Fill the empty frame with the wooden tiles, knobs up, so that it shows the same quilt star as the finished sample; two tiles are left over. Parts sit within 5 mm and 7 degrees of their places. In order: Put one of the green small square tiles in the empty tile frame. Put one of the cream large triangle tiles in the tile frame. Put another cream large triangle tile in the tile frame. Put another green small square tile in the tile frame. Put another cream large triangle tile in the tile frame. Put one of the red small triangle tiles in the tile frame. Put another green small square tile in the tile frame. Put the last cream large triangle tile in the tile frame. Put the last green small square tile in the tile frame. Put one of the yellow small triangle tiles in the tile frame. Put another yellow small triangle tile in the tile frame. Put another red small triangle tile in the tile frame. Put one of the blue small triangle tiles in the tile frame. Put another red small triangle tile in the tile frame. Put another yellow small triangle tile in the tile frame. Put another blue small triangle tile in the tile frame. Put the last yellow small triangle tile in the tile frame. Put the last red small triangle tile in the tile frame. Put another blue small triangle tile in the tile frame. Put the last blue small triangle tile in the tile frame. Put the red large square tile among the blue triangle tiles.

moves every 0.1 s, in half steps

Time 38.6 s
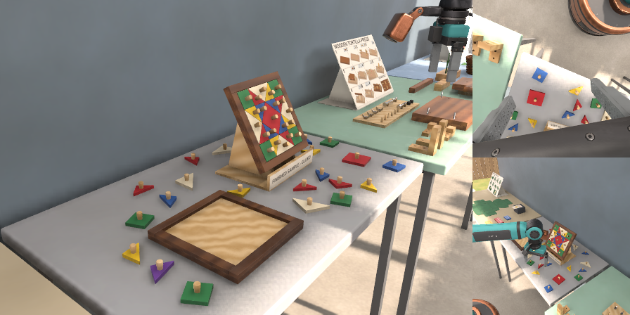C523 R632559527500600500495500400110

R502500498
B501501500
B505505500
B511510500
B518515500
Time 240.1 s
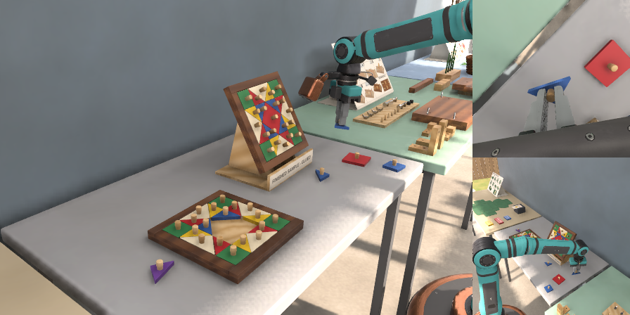C523 R586611582496600499538501407011

R481496358498456499500
R458498359497458501500
R440500364498462499500
R429500367497466501500
R424502371500468500500
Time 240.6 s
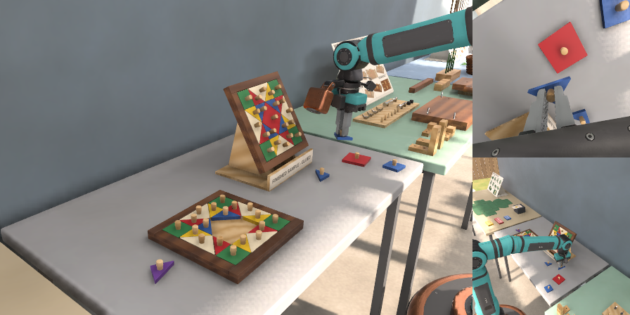C523 R578610554497600497563500422011

R418502373500470500500
R415502376500470500500
R414502377499470501500
R412502377499470501500
R412502377498472501500
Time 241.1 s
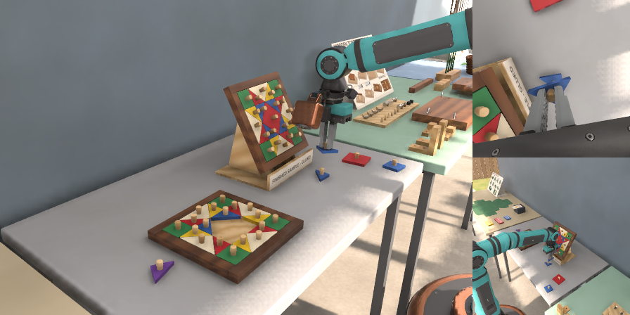C523 R561611529498600498578500438011

R410502377500472500500
R411504377500472500500
R410504377500472500500
R410502377498474501500
R411502378498474501500
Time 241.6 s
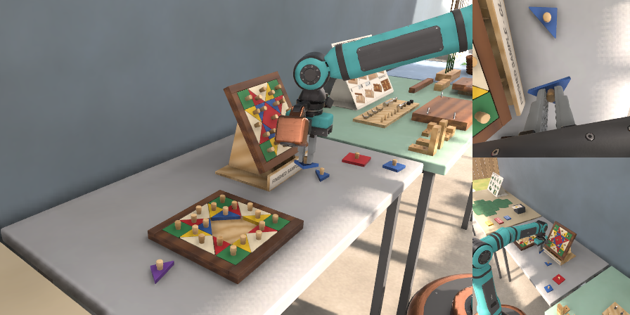C523 R543611504499600498589500454011

R410504377500474500500
R410504378500472500500
R410504377500472500500
R409504378500474500500
R411504376500474500500
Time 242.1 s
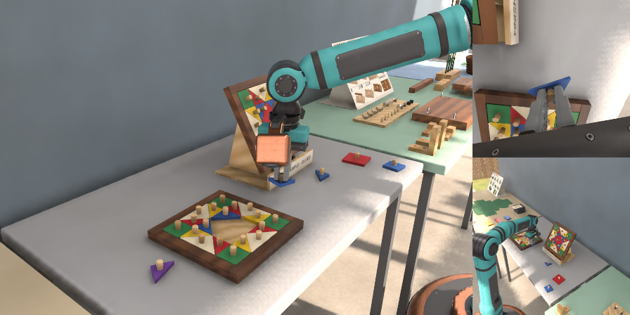C523 R525612479500600499596499472011

R410506376500474500500
R411508376500474502500
R411512378500474502500
R415516381500474502500
R423518391500476500500
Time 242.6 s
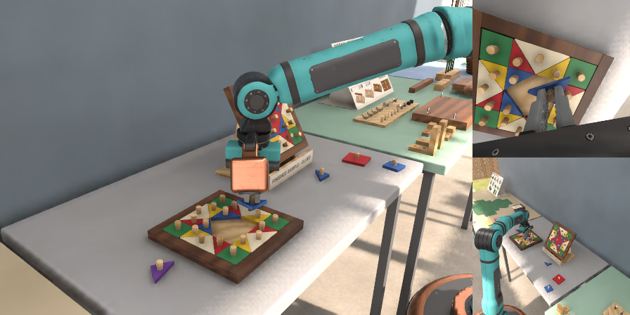C523 R507614455500600500600500490011

R433518406500480500500
R450514431498486500500
R467512453498490500500
hold
hold
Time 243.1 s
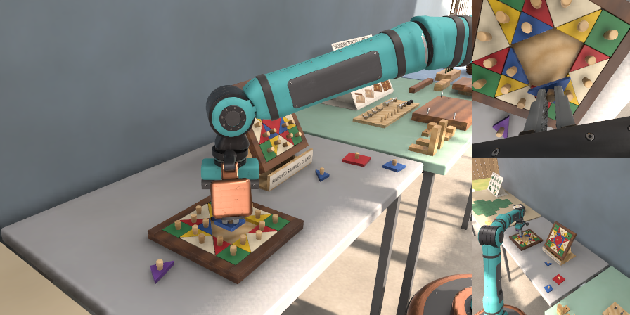C523 R497617441501600500600499501011

hold
hold
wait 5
R504510502
R504522502
R504532502
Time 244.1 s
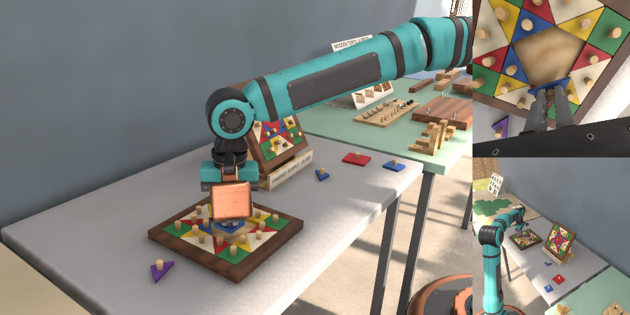C523 R497618441501600499600499501011

R502536500
R502530498
R502522494
R504514494
R504510496
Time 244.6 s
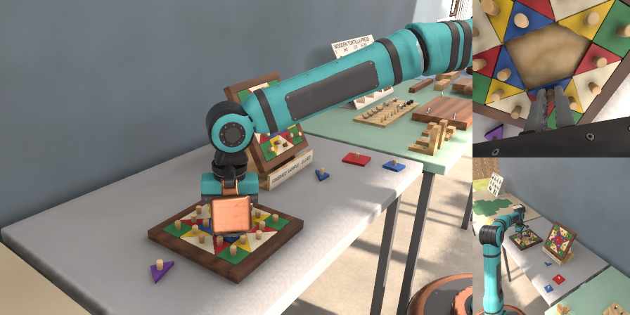C523 R497624440501600500600499501011

hold
hold
R502500500
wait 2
R502500500500500502511
hold
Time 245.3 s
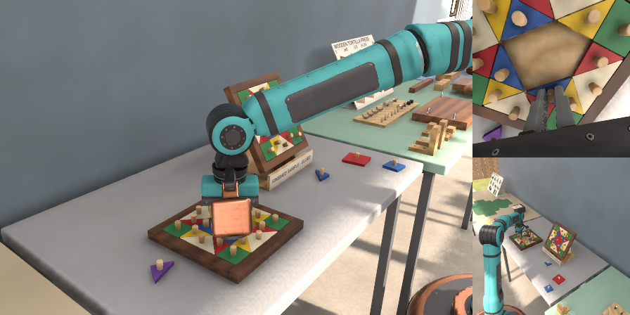C523 R497625440500600500600500501021

hold
R502498502500500500500
R502488502
R502468502
R506452504500500500512
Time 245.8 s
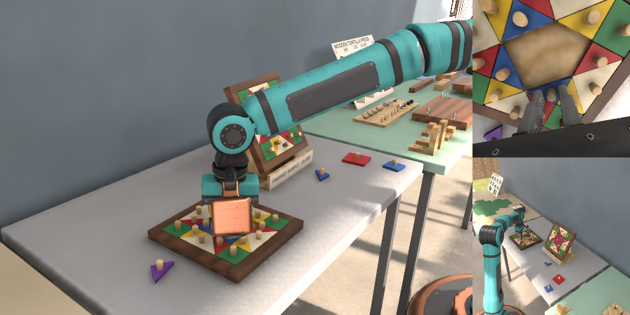C523 R497624440500600500600500501022

R512448512
R522454528
R535464546
R551472569
R567480587
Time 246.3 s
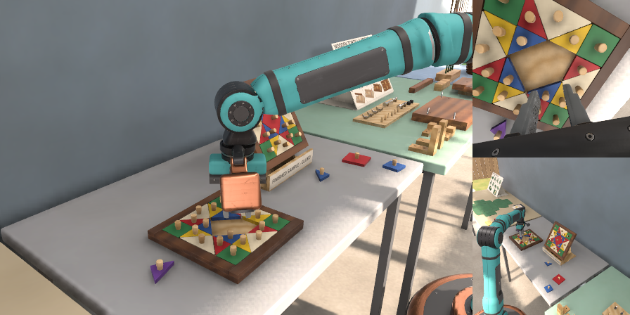C523 R502615446500600500600500501034

R577486599
R580492605
R580496607
R580498607
R580498607
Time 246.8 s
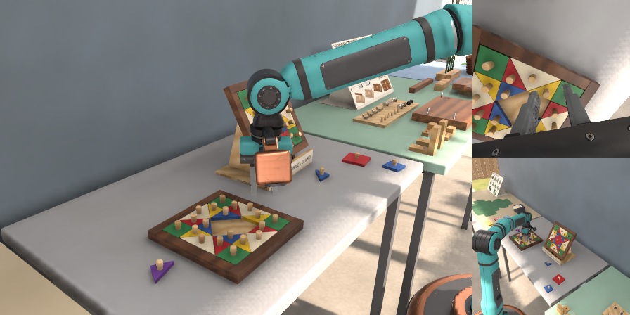C523 R517613467500600499600500501034

R582498607
R582498607
R582500607
R580500607
R580500607
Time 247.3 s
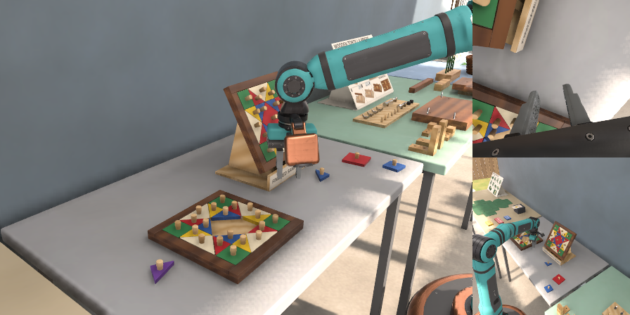C523 R534613490500600499600500501034

R580502609
R582506609
R580514607
R580524605
R574530599
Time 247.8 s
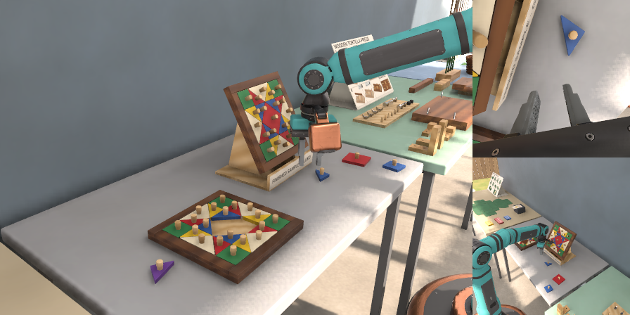C523 R550615512500600499600500501034

R569534589
R555530571
R539526551
R522518530
R512510516
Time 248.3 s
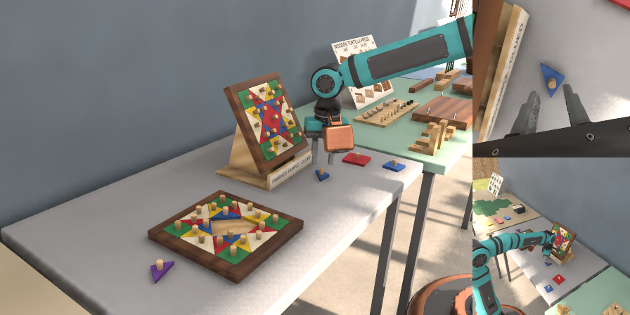C523 R561621526500600499600500501034

hold
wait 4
R500500498
hold
hold
R500500498
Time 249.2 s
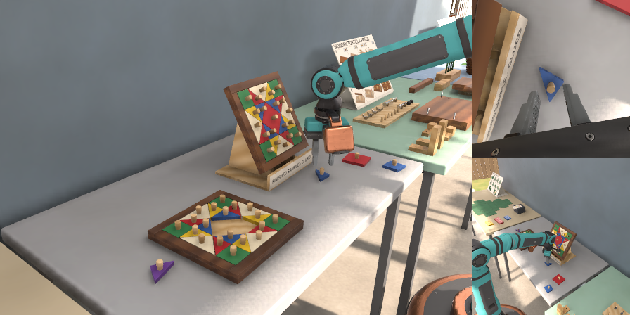C523 R561622527500600500600500501034

hold
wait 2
R502510498
R502522498
R502532498
R502532500
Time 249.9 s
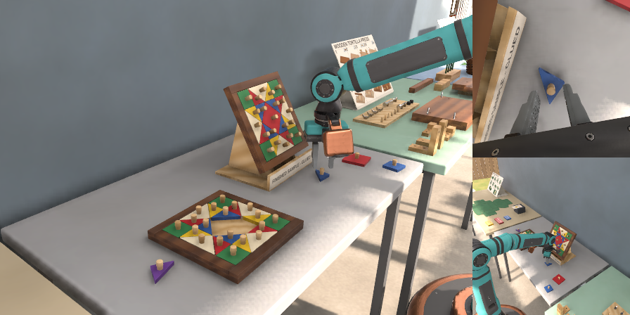C523 R561625526500600500600500501034

R502526500
R502518500
hold
hold
hold
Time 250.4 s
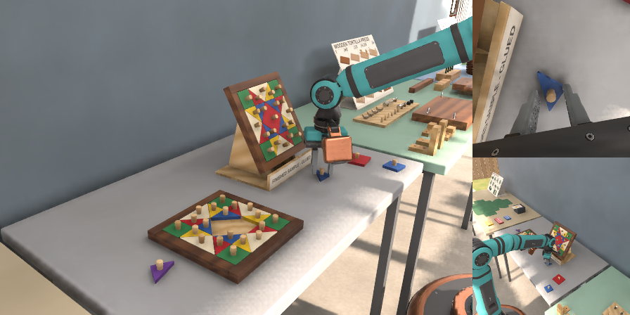C523 R561628526500600500600500501034

R502500498500498500466
hold
hold
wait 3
R500492500
R500480500
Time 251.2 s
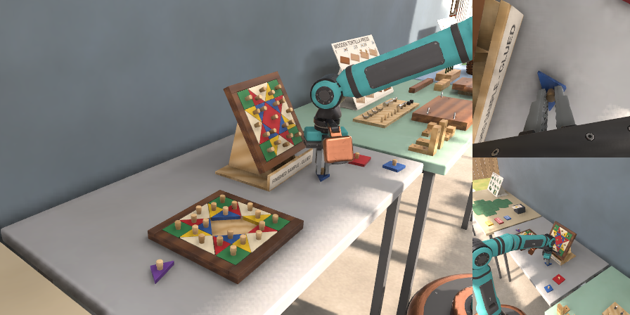C523 R561628526500600500600500502011

R498462496
R492444488
R481438470
R465440449
R450450427500498500500
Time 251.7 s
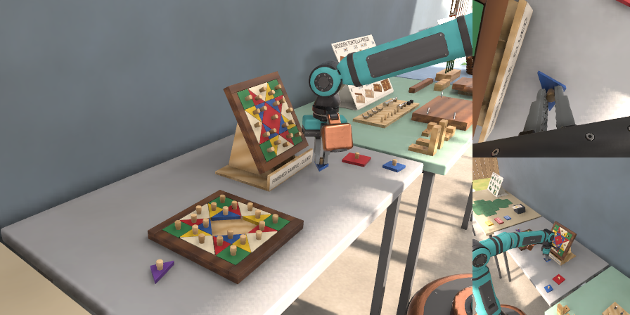C523 R558618523500600500600500502011

R434464409500496500500
R424476394
R419488388498496502500
R418494385498496502500
R416500385498494502500
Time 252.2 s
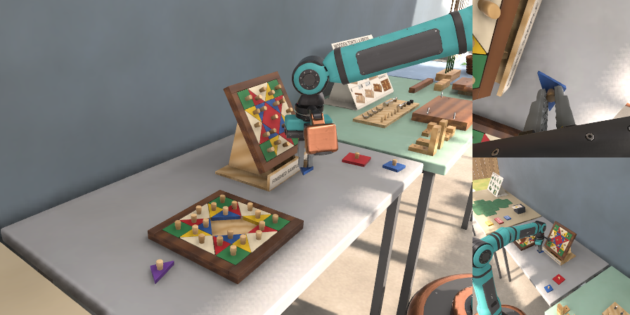C523 R543613502500600500600500504011

R417500384
R416500384498496500500
R417502385498496500500
R417504385
R418508386500494502500
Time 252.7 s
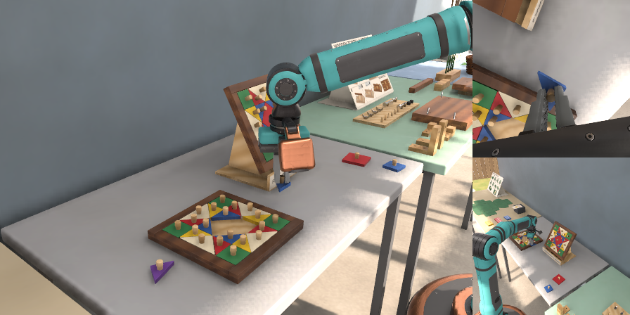C523 R525613478501600500600499507011

R418512386
R422514394
R430516403498496502500
R445516425
R461512446
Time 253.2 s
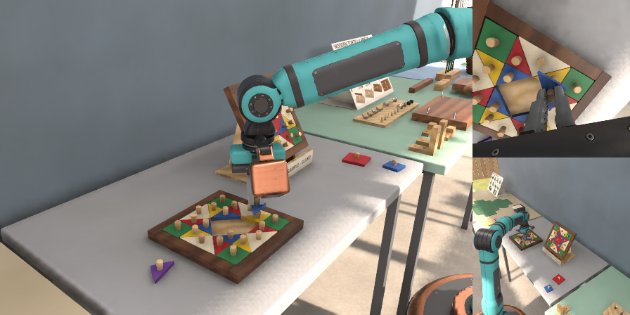C523 R510616457500600500599500510011

R477508469
R490504485
hold
hold
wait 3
R504498502
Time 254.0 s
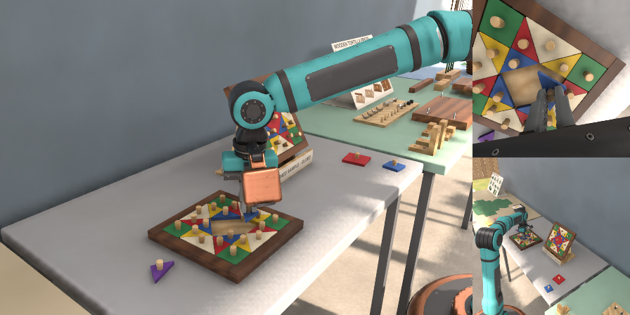C523 R507617453500600500599500511011

hold
hold
hold
hold
R502510500
R502522500500498500500
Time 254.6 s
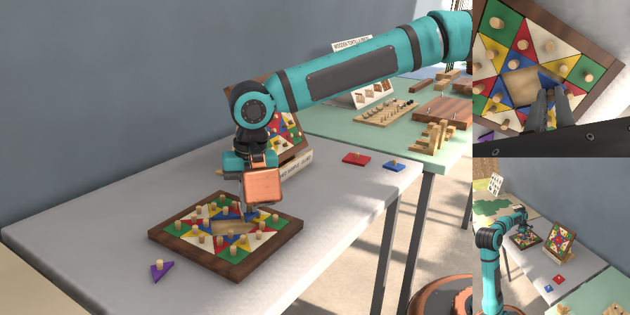C523 R507618453500600500599500511011

R502534500
R502536500
R504530500
R506522501
R508514501
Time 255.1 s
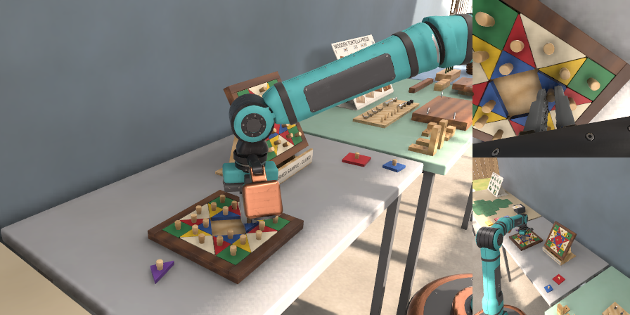C523 R507624453500600500599500512011

R506510501
hold
hold
hold
R502500500500500500510
hold
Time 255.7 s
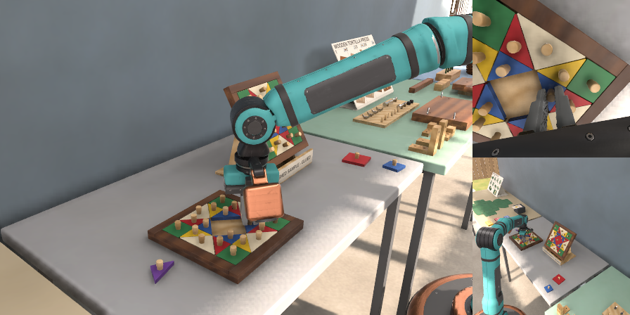C523 R508625453500600500599500512021

hold
hold
R502488500
R502468500
R505452505500500500512
R511448513
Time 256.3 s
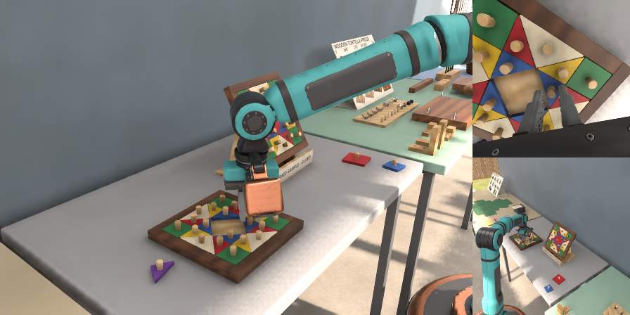C523 R508621453500600500599500512027

R525456529
R539464547
R559472567
R573480583500498500500
R583488596
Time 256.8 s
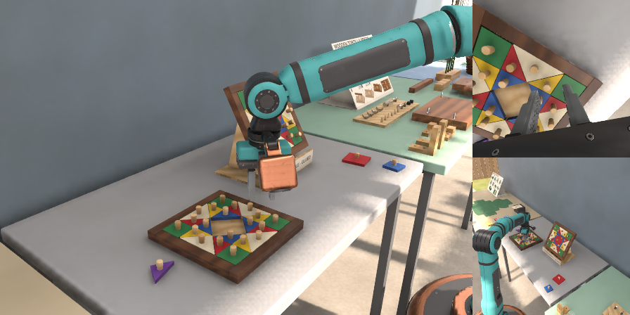C523 R516614463500600500599500512033

R588492603500496500500
R590496606
R591498607
R591500605502498500500
R590500606
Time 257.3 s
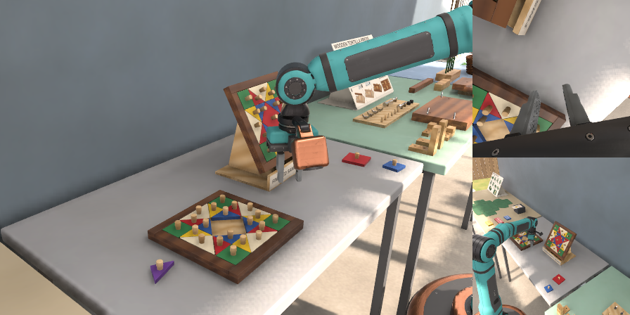C523 R534613485500600499599500514033

R590498606
R590498606502498498500
R591500606
R591500607
R591500605502498498500
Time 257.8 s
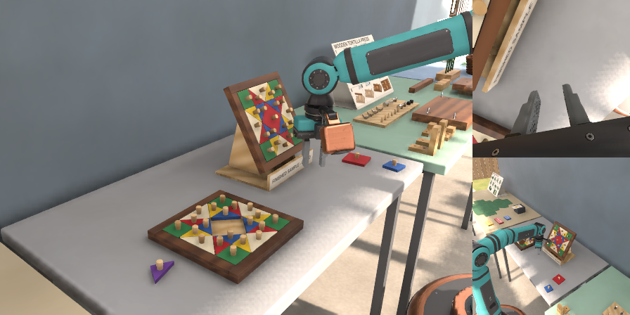C523 R552613507500600499599500515033

R591500605
R591500605
R590500606500498500500
R590502606
R590506604502498498500
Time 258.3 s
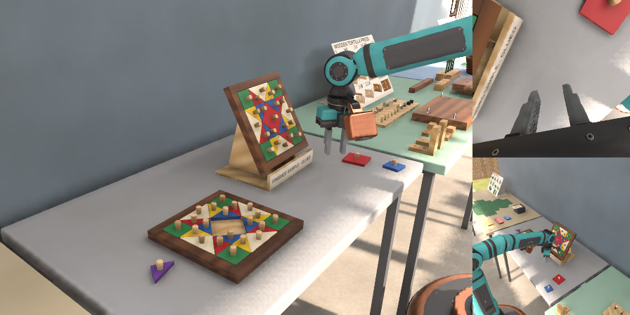C523 R570614528499600499599501517033

R589514605502498498500
R589524605
R586532599502498498500
R575534589502498498500
R560532570
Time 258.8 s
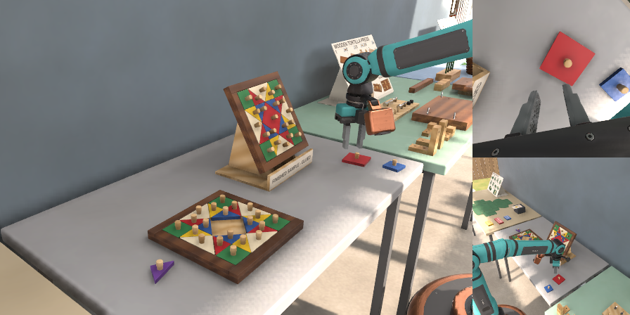C523 R588618549499600499598501519033

R543526551
R527518530
hold
hold
R502500500
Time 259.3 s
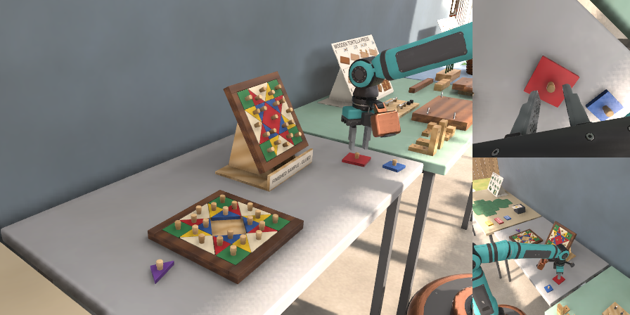C523 R593622556500600500598500519033

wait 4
R500500498
hold
hold
R501512496
R501524496
R501534496
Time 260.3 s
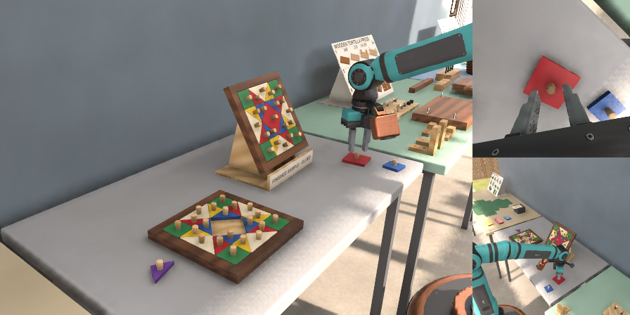C523 R593624556500600500598500519033

R500532498
R500526498
R500518498
R500510498
hold
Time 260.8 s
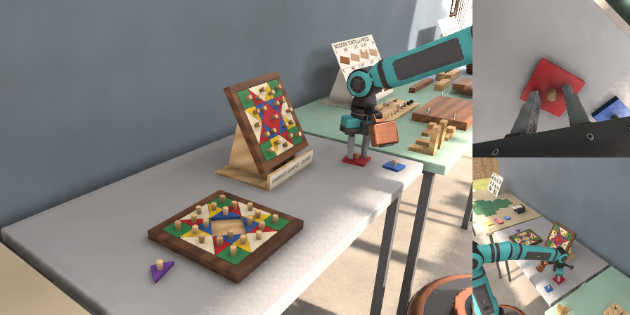C523 R593629556500600500598500519033

hold
R502500498500500500466
hold
hold
hold
R500498500
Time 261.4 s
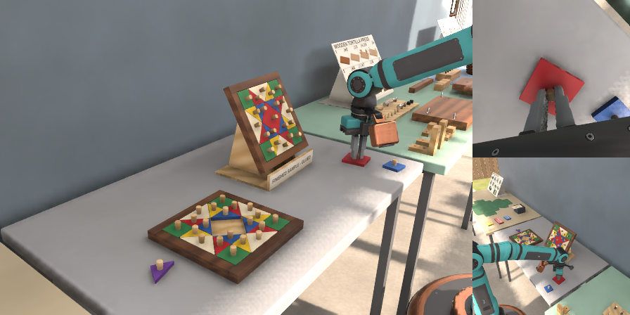C523 R593629555500600500598500519011

R500486500
R500472498
R496452491500498500500
R485440481500496500500
R467436461500492500500
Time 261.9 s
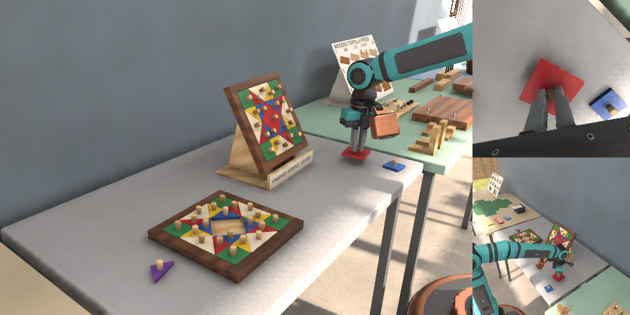C523 R592621554500600500598500520011

R448442443500490500500
R429456422500486502500
R415470407500482502500
R406482396500480502500
R401492392499478502500
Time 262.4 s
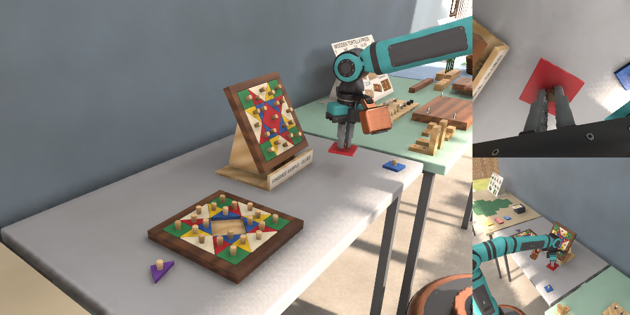C523 R576613537501600501595499531011

R399498392498480501500
R399500392497478501500
R400500390497480501500
R400500390497478501500
R400500390499480502500
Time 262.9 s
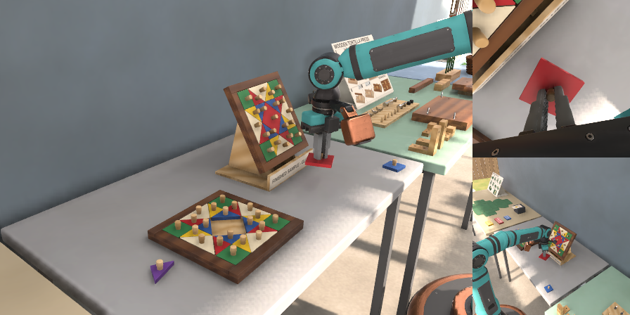C523 R555613515501600500590499544011

R401502391499478502500
R400502392499480502500
R400502392497478501500
R399500391497480501500
R400500392497480501500
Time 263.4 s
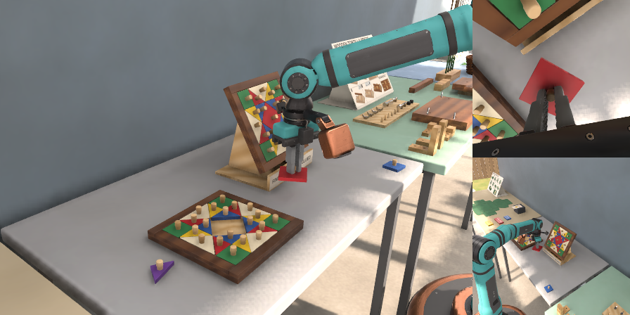C523 R534613493501600500582499557011

R400500391499480502500
R400502392499478502500
R399504391499478502500
R400506391499480502500
R400510392499480502500
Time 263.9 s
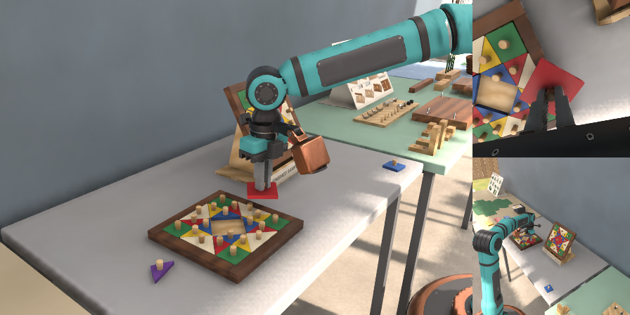C523 R513614471500600500573500568011

R403514395499480501500
R412516407499482501500
R425516420499484501500
R444512440500488500500
R464510460500492500500
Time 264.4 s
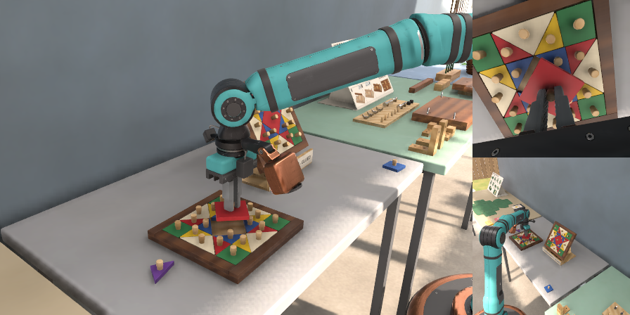C523 R497617453500600500565500576011

R482504479
R494502492498498501500
hold
hold
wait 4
R503498503
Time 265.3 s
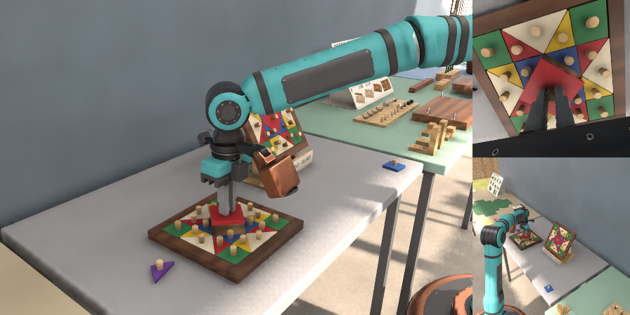C523 R495617452500600500564500577011

hold
hold
R503498500
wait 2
R506508501
R506520501500502500500
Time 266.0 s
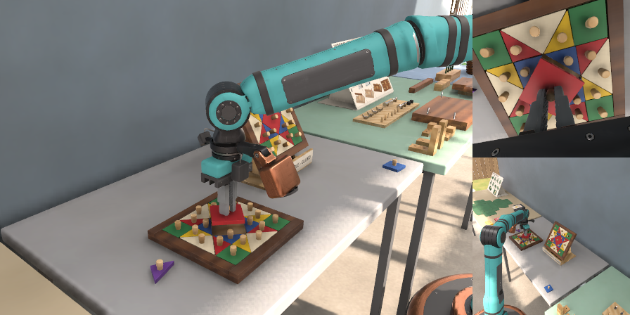C523 R495618452500600500564500577011

R506530501
R504534502
R503530500
R503522500
R503516500
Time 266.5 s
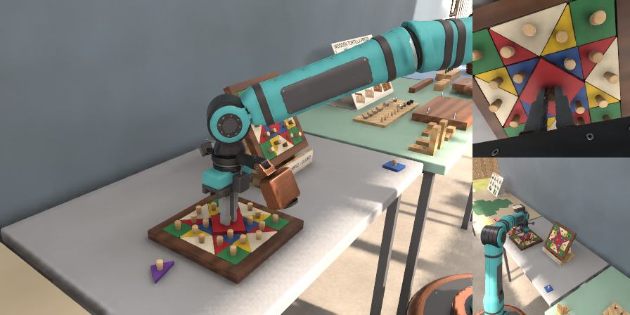C523 R496624452500600500564500577011

R503510500
R503506500
hold
hold
hold
R503498500500500500511
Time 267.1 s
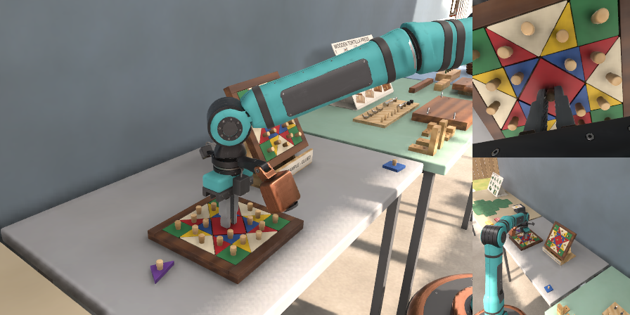C523 R496625452500600500564500577011

hold
hold
hold
R501490502
R501476502
R501456502
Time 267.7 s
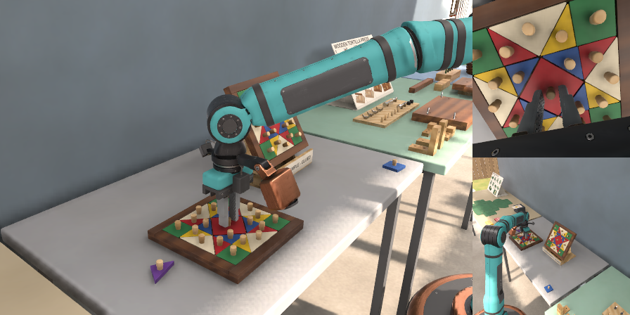C523 R496623452500600500564500577022

R500440503
R497428505500500500540
R488418510500500500540
R481412518500500500537
R475406523
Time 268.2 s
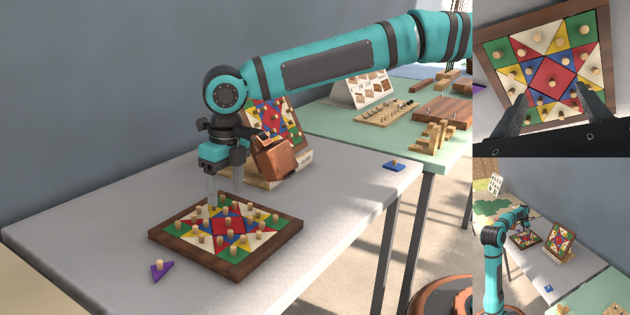C523 R494608454500600500564500577069

R471406527
R468406530
R468412530
R469418528
R475426523
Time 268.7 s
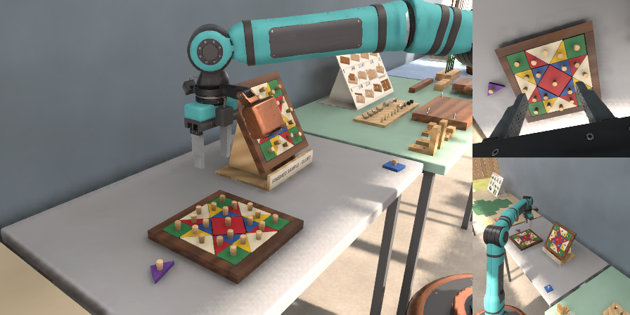C523 R487589459500600500564500577069

R481436518
R489452512
hold
hold
hold
